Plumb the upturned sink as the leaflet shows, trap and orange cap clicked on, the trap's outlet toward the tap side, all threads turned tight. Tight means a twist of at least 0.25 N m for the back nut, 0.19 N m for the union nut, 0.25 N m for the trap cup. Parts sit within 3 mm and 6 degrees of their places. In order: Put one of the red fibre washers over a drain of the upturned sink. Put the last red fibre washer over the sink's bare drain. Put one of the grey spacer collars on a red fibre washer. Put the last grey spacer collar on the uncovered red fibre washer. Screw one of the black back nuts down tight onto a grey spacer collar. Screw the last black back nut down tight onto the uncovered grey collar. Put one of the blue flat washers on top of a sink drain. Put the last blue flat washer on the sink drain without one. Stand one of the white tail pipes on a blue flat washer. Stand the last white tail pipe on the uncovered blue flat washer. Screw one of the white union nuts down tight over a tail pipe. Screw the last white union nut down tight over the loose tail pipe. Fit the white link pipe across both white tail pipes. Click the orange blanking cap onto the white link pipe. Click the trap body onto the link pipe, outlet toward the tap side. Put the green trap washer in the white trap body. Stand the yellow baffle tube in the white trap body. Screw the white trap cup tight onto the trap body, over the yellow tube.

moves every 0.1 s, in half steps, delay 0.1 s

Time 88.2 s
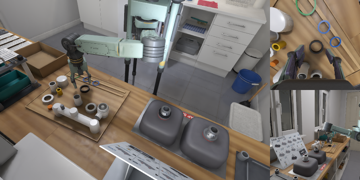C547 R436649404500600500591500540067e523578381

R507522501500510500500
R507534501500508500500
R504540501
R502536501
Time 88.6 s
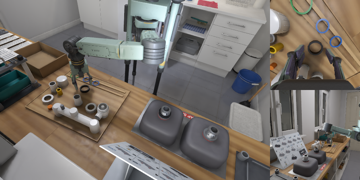C547 R437653404500600500593500536067e524580381

R500524500
R500510500
hold
hold
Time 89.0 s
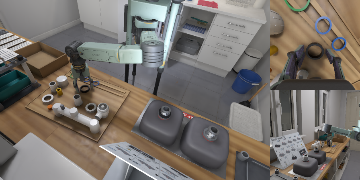C547 R438659404500600500593500536067e523582380

R500500500500500500476
hold
hold
hold
hold
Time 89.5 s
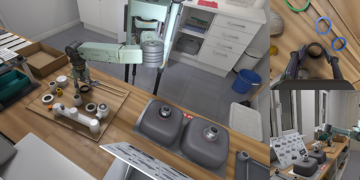C547 R438659404500600500593500536054e523582380

hold
hold
hold
hold
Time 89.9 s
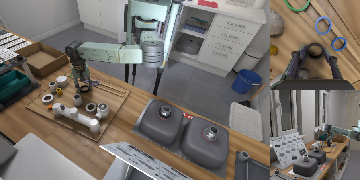C547 R438659404500600500593500536053e523582380

hold
R500488500500498500500
R503474497500494500500
R516452490500482500500
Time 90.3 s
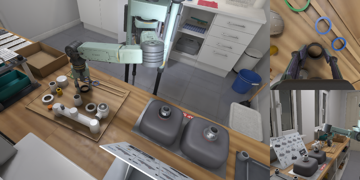C547 R438658404500600500593500536053e523582380

R533436483500472500500
R560430470500462500500
R584436456501458498500
R599446448503454500500e614502520
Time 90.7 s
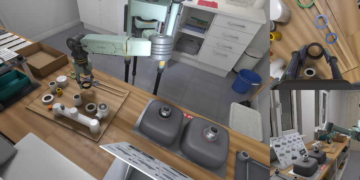C547 R445646400500600499585501553053e533574383

R603456446501454498500e612522522
R609464443501454498500e609510535
R608468444500454497500e602494547
R608472444498454499500
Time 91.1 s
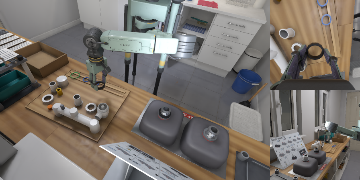C547 R467636389499600500562500578053e557575389

R608474444500454500500
R609476443501454498500
R608478444501454498500
R608478444500456497500e561500555
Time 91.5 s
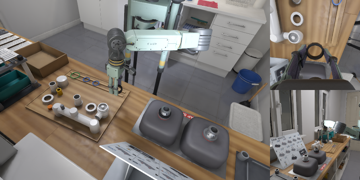C547 R493629375499600500528500596053e580573405

R612478443498454499500
R612480443498454499500
R610480441500454500500
R609480443501454498500
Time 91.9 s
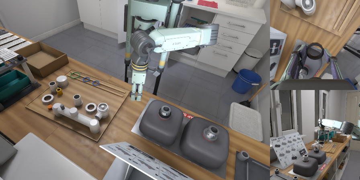C547 R513625365499600500498500600053e589573414

R609482443500454497500
R609484443498454499500e518500526
R612484443498454499500
R610486444498456499500
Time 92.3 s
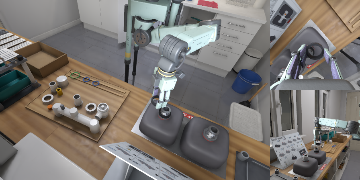C547 R540621351499600500461499592053e595572423

R609488443498454499500
R613494441498454499500
R610498441500454497500
R609506443500454497500
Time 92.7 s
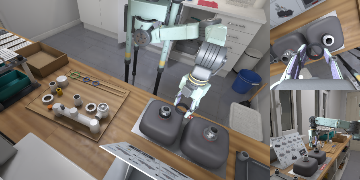C547 R561618341499600500435499576053e595571423

R605514445498456499500
R592522450498462499500
R575526458498468499500
R550524472498476499500
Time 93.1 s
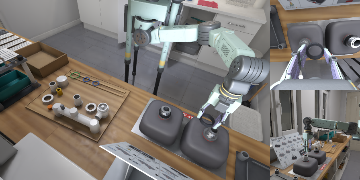C547 R585621329499600501413499549053e592575416

R531518482498486499500
R511508491500494497500
R501504496
hold
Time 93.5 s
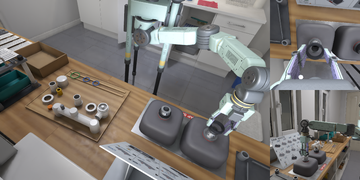C547 R591624325500600500409500541053e591576415

hold
hold
R498508499
R498516499
R500520500
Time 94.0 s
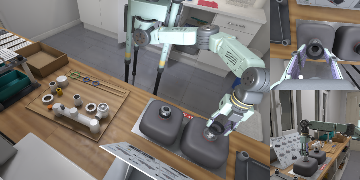C547 R591625325500600500409500541053e591577414

R500518500
R500518500
R500518500
R500520500
